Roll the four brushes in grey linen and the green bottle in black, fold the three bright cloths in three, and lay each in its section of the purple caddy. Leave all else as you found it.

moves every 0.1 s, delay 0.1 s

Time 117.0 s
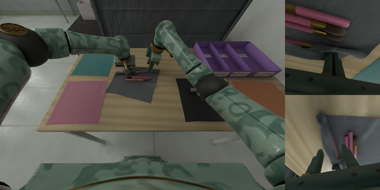C557 R509602364477596513499513401026e559567298 L476611370501594534400500501003e426531305 E500557

R494512483497499497500
R496510489
R499510495
R500509499
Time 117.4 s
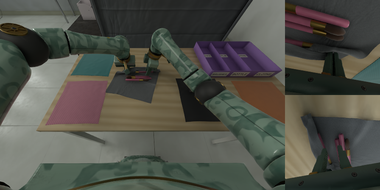C557 R508607359480597510501511401026e559570296 L476611370501594534400500501003e426531305 E500557

R500508501
R500504504
R500501508
R499500510
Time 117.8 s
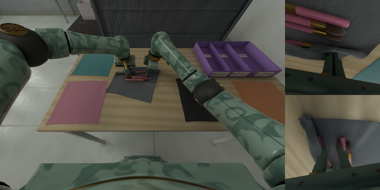C557 R508610361480597510501511401026e558571296 L476611370501594534400500501003e426531305 E500557

R500500511
R499499511
R499499511
R499500511
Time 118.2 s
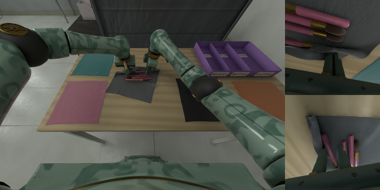C557 R508610366480597510501510401026e555567298 L476611370500594534400500501003e426531305 E500557

R499500509500500500500
R500500504
R500501499
R501502496
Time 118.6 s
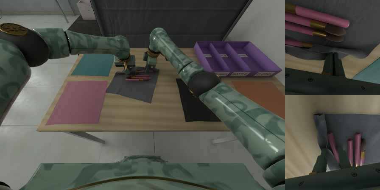C557 R508610369480597510501510401026e551562299 L476611370501594534400500501003e427531305 E500557

R501503496
R500503497
R500503498
R500503498
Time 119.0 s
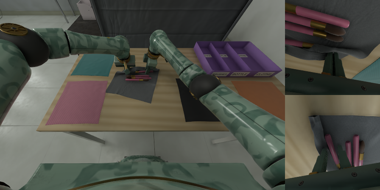C557 R508612368480597510501510401026e553565299 L476611370501594534400500501003e426531305 E500557

R500503499
hold
R500500499500500500497
hold
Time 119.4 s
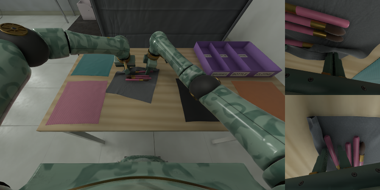C557 R508613367480597510501510401023e553565298 L476611370501594534400500501003e427531305 E500557

hold
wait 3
R500500500500500500503
R500500500500500500503
hold
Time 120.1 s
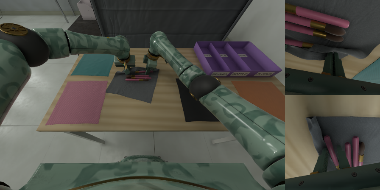C557 R508613368480597510501510401026e553565298 L476611370501594534400500501003e426531305 E500557

R500500499500500500497
hold
hold
R500499500500500500494
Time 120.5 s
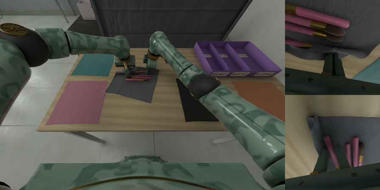C557 R508613367480597510501510401023e553565298 L476611370501594534400500501003e426531305 E500557

hold
R500499499501500500494
hold
R500500500500500500495
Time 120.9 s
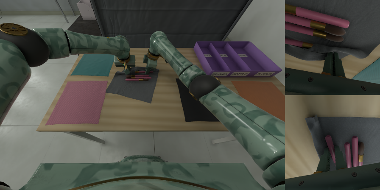C557 R508613367480597510501511401013e553566298 L476611370500594534400500501003e426531305 E500557

hold
R500499500
hold
hold
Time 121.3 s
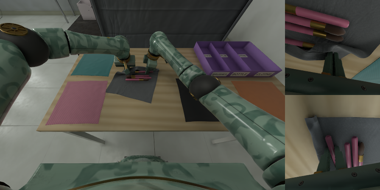C557 R508613367480597510501510401012e553565298 L476611370500594534400500501003e426531305 E500557

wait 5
R502496499
R503494499
R506495500
R508497500
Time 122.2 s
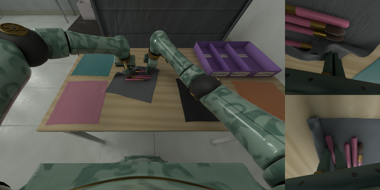C557 R509611367480597510501510401012e554565298 L476611370500594534400500501003e426531305 E500557

R509499500
R508499499
R508498499
R509499500
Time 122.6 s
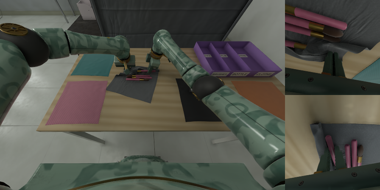C557 R512611367480597510501510401012e556566298 L476611369501594534400500501003e426531305 E500557

R509499500
R509499499
R509499499
R508499500
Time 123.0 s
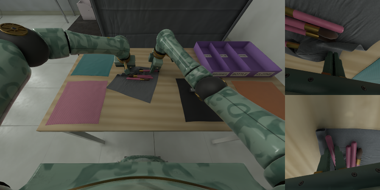C557 R516611367480597510501510401012e559567298 L476611369501594534400500501003e427531305 E500557

R505499500
hold
hold
hold
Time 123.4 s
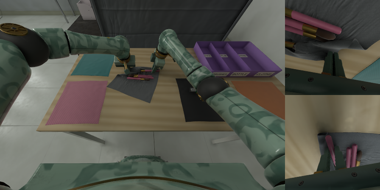C557 R518611367480597510501510401012e560567298 L476611370501594534400500501003e426531305 E500557

hold
hold
hold
R500499499
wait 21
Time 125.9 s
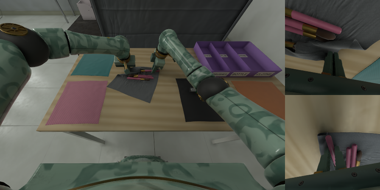C557 R518611367480597510501510401012e560567298 L476611370501594534400500501003e426531305 E500557

hold
hold
hold
hold
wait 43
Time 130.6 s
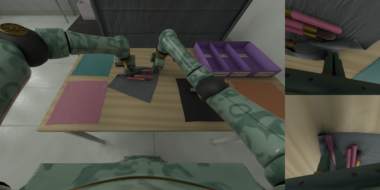C557 R518611367480597510501510401012e560567298 L476611370501594534400500501003e426531305 E500557

hold
hold
hold
hold
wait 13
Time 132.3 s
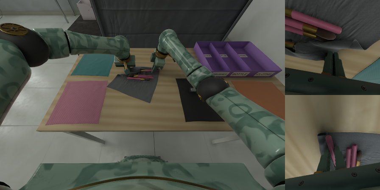C557 R518611367480597510501510401012e560567298 L476611370501594534400500501003e426531305 E500557

R503499500
R505499500
R506499499
R506499499
R506499499
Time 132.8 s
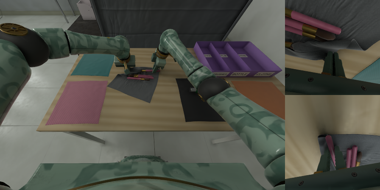C557 R520611367480597510501510401012e562568297 L476611369501594534400500501003e426531305 E500557

R506499500
R506498500
R507498499
R506499499
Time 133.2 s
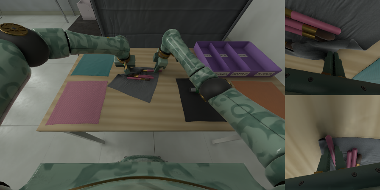C557 R522610367480597510501510401012e563568297 L476611369501594534400500501003e426531305 E500557

R506499500
R505499500
R505499499
hold
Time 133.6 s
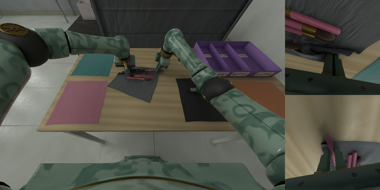C557 R524610367480597510501510401012e565568297 L476611370500594534400500501003e426531305 E500557

hold
hold
hold
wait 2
R502489499 L499488502497500500500
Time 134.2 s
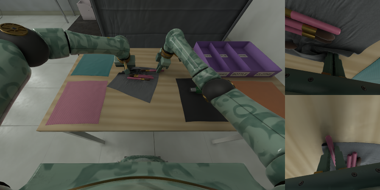C557 R525610367480597510501510401012e565568297 L476611370500594534400500501003e426531305 E500557

R503479498 L497476504495500500500
R503477496 L497473505494499500500
R501482494500501500500 L498477505494499501500
R498487490500503500500 L500480506496500501500
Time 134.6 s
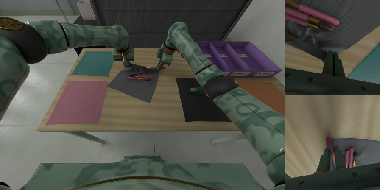C557 R526603366480597510500510401012e567567297 L475602372500596527400500500003e427529305 E500557

R497490485500505500500 L501482507
R494491478500506500500 L500485508
R492492473500506500500 L500489508
R490495471499506500500 L500496509502502500500
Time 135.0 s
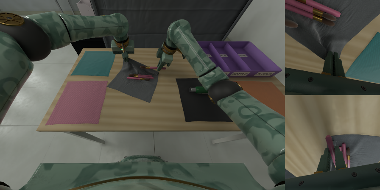C557 R524599359481597513493511401012e571569296 L475595375500597524400500500003e431527306 E500557

R489497472499507500500 L501501510504504501500
R488499475499508500500 L503506510505504501500
R488500477499509500500e502507496 L504511509505504501500
R486502479499509501500 L505516509505504501500
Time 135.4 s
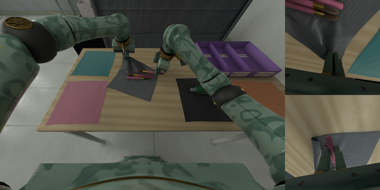C557 R518598346483597515480511403012e576573292 L476597380500595530400498506003e434530306 E500557

R485503482499509501500 L504518510504504502500
R491502489 L503512506503502501500
R497501495500502500500
hold
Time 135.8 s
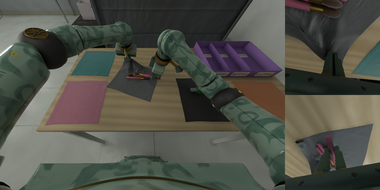C557 R514599341483597516472510405012e576574292 L477603383500594534401496509003e437534306 E500557

hold
R500499500
R497499500
R482501499500501500500
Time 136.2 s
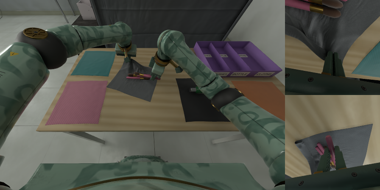C557 R514599341483597516471511405012e576574292 L477603383500594534400497509003e437534306 E500557

R467503498500502500500
R464506498500503500500
R469509498500503500500
R477512499500503500500e478507497 L501499499500501500500
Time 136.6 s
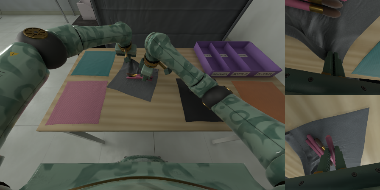C557 R500602341484597516468510406012e564574294 L477603383500594534400497509003e437534306 E500557

R484515499500503500500
R490519499
R494521499
R498516500
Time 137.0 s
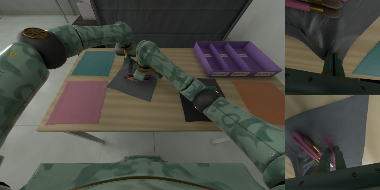C557 R495610341485597516465510407012e559578291 L477603382500594534401497510003e437534306 E500557

R500508500
R501504499
R500502499
hold
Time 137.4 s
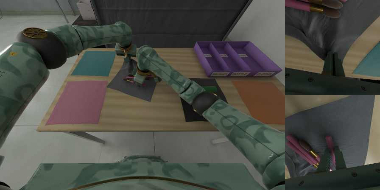C557 R495613341485597517465511407012e559579290 L477603382500594534401497510003e437534306 E500557

R500500500
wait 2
R500499500500501500508
R500499500500501500510
R500499500
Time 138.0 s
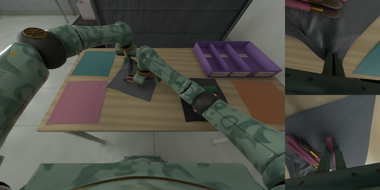C557 R495613341485597517465510407022e559579290 L477603382500594534401497510003e437534306 E500557

R501498501500500500507
R501493501
R501489501500500500507
R501487501
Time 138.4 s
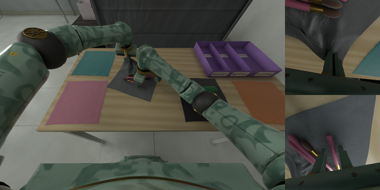C557 R495611342485597517465510407036e559578291 L477603382500594534401497510003e437534306 E500557

R501487502500500500522
R502491506498500501500
R504497510497500501523
R505499512496500502500
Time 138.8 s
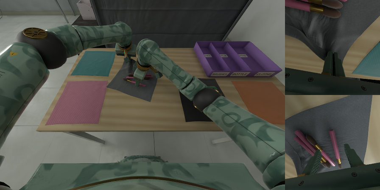C557 R496607343484597516464509407058e559576293 L477602382500594534401497510003e437534306 E500557

R505498512496500502522
R504498512496500502500
R504500511496501501500
R503504507
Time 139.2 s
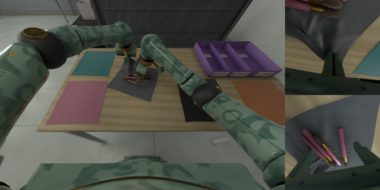C557 R498607350481598509464501407104e557571295 L477603382500594534401497510003e437534306 E500557

R502509503
R501507501
R500502500500500500503
hold
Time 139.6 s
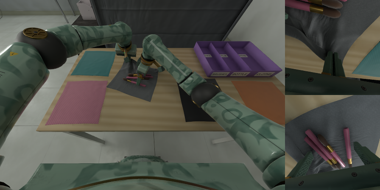C557 R499609351482598507463500407104e556572295 L477603382500594534401497510003e437534306 E500557

hold
hold
hold
R500503499
R500506499
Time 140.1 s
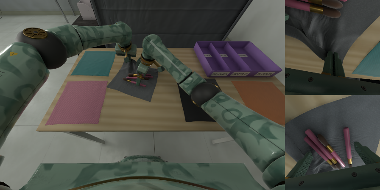C557 R499609351481598507463500407107e556572295 L477603382500594534401497510003e437534306 E500557

R500508499
R500507499501500500497
R499504497
R498501496500500500497
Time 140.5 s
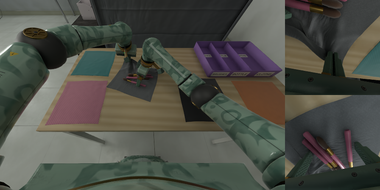C557 R499613351481598508463500407104e556573294 L477603382500594534401497510003e437534306 E500557

R498500495
R499499495500500500497
R499499495
R498499495500500500497
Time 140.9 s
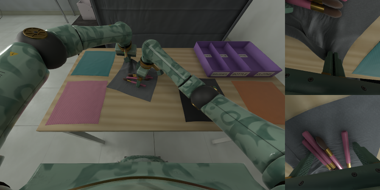C557 R498613349481598508463501407099e557575293 L477603382500594534401497510003e437534306 E500557

R499499496
R499499496500500500497
R499499496
R499499496500500500497
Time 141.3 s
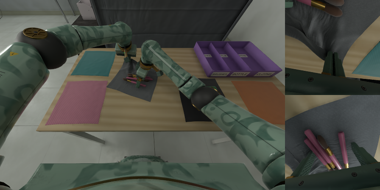C557 R498613348481598508463501407093e557575293 L477603382500594534401497510003e437534306 E500557

R499500496
R499500496500500500497
R499499496
R499499497500500500497
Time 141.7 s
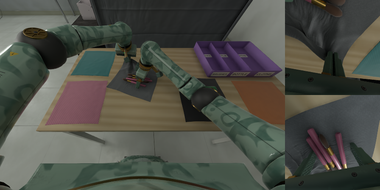C557 R497613346481598508463501407087e557576293 L477603382500594534401497510003e437534306 E500557

R499500498
R499500499500500500497
hold
R500499500500500500497
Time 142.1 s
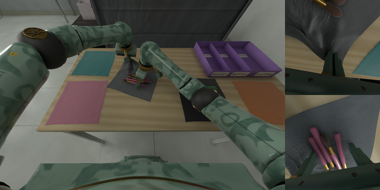C557 R497613345481598508463500407081e557576293 L477603382500594534401497510003e437534306 E500557

hold
R500499499500500500497
hold
R501500499500500500497
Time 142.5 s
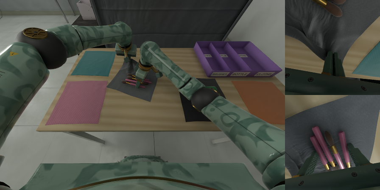C557 R497613345481598508463500407075e557576293 L477603382500594534401497510003e437534306 E500557

hold
R500499500500500500497
hold
R500499499500500500497
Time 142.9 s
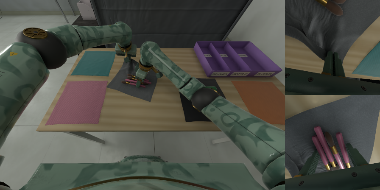C557 R497613345481598508463500407069e557576293 L477603382500594534401497510003e437534306 E500557

hold
R500500500500500500497
hold
R500499499500500500497
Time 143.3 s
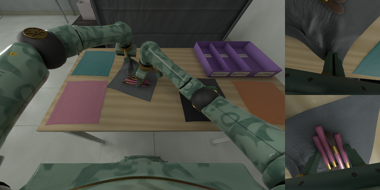C557 R497613345481598507463500407063e557576293 L477603382500594534401497510003e437534306 E500557

R500499499
R500499499500500500497
hold
hold
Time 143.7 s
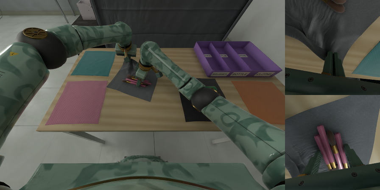C557 R497613345481598507463500407057e557576293 L477603382500594534401497510003e437534306 E500557

R500499500500500500505 L500504501503500500500
R500499500500500500509 L500508503505500500500
L499510503507500500500e497500501
R500497499 L500509503507500500500
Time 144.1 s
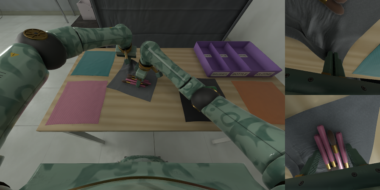C557 R497613345481598507463500407066e557576293 L477605383500593537401496510003e436535306 E500557

R501493499 L500509502
R501489499 L500512502
R501486499 L500510503
R502483498501500500494e501496502 L500508502500500500510
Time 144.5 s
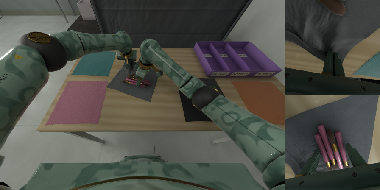C557 R497610345481598507463500407066e558574294 L477610385500590543401496510003e437538306 E500557

R503483494e504498501 L500503501
R505485489500500500493 L500500500501500500514
R507485483
R508486477500500500492 L500498500500500500503
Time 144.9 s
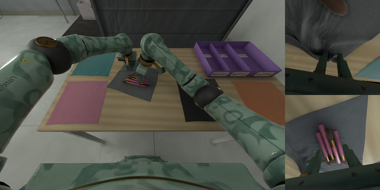C557 R498604343481598508463501407053e560574294 L477612385500590543401496510024e437539306 E500557

R508489475 L500494500
R507492474499499500495 L501491499500500500503
R505496476 L500487498
R503499477499500500495 L499484498
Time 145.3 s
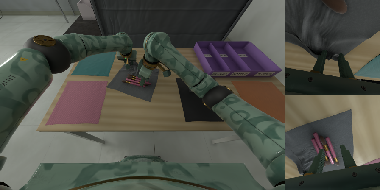C557 R502599331481598508464501407040e570573293 L477609385500590543401496510030e436536306 E500557

R503501478e509504496 L497482495
R502501478499500500495e508505496 L496480492
R502502478e508503496 L493478489
R501503480e507503497 L490477487
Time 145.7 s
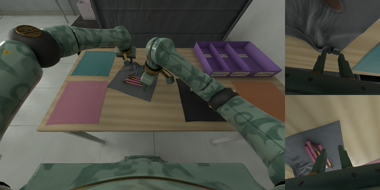C557 R503599322481598508463500407030e574575291 L476601383500590543401496509030e430529306 E500557

R500502487e504502498 L492485491
R500501495
L500500500
hold
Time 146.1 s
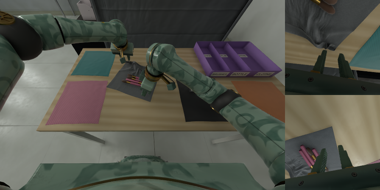C557 R503600318481598507463500407030e575576291 L473597380500590543401496509030e427526305 E500557

R500500499500500499500 L500499498500501500500
R500504499500500497500 L497499492499508502500
R501508499499500495500 L494499486497515504500
R501510499498500494500 L493499483497518504500
